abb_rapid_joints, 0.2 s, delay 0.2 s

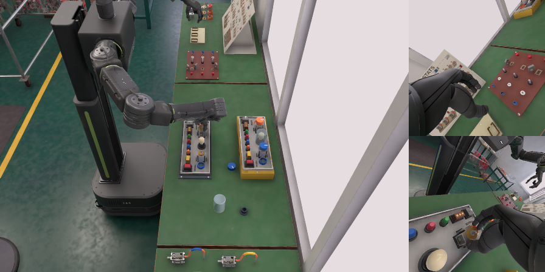R joints 91 64 -106 91 128 -77 -99, 443 -289 61, 0 0 -100, -44 90 0, 31, tips 13 18 105, 20 61 105, 5 61 105, -8 34 55, -18 33 50. L joints 127 102 -113 131 83 -69 17, 394 359 190, 0 0 -100, -97 26 0, 36, tips 13 -15 105, 20 -64 106, 6 -64 105, -9 -34 55, -18 -33 50. Torso joints 724. Base. Camera 448 -1297 1090, 0 68 -74, 100 0 1
T_ROB_R: MoveAbsJ [90.7,63.9,-106.4,91.0,128.4,-76.5,-99.0], vmax, fine, tool0;
T_ROB_R: g_MoveTo 30.6;
T_ROB_R: Set_thumb [12.6,17.5,104.5];
T_ROB_R: Set_index [20.4,60.9,104.9];
T_ROB_R: Set_middle [5.1,60.5,105.0];
T_ROB_R: Set_ring [-7.9,33.8,55.5];
T_ROB_R: Set_little [-18.0,32.8,49.9];
T_ROB_L: MoveAbsJ [127.0,102.4,-112.8,131.5,83.1,-69.4,16.6], vmax, fine, tool0;
T_ROB_L: g_MoveTo 36.4;
T_ROB_L: Set_thumb [12.9,-14.8,104.6];
T_ROB_L: Set_index [19.7,-63.9,105.7];
T_ROB_L: Set_middle [5.7,-63.7,104.9];
T_ROB_L: Set_ring [-8.6,-34.0,55.2];
T_ROB_L: Set_little [-18.0,-33.0,50.0];
Set_torso [723.5];
Set_base [0.0,0.0,0.0];

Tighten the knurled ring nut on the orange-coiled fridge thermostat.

T_ROB_R: MoveAbsJ [90.8,63.6,-106.4,90.9,128.0,-77.2,-99.0], vmax, fine, tool0;
T_ROB_R: Set_thumb [12.6,17.0,104.5];
T_ROB_R: Set_middle [5.1,60.6,105.0];
T_ROB_R: Set_ring [-7.9,33.8,55.9];
T_ROB_R: Set_little [-17.8,32.6,49.6];
T_ROB_L: MoveAbsJ [127.0,102.4,-112.8,131.4,83.1,-69.4,16.5], vmax, fine, tool0;
T_ROB_L: g_MoveTo 36.6;
T_ROB_L: Set_thumb [12.2,-14.2,104.6];
T_ROB_L: Set_ring [-8.6,-34.3,55.2];
T_ROB_L: Set_little [-17.8,-33.1,50.1];
Set_base [0.0,-0.2,0.0];
